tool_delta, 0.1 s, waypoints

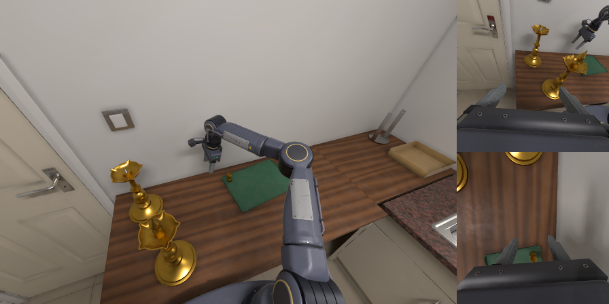R -93 590 578, -20 98 3, -39 -10 91, 62. L -365 430 16, -5 59 80, 98 -11 14, 110. Base. Head -19 41. Camera 1598, 0 66 75, 100 0 0

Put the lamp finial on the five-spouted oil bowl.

R453500512506493484494 L500499500 B500500500 E505499
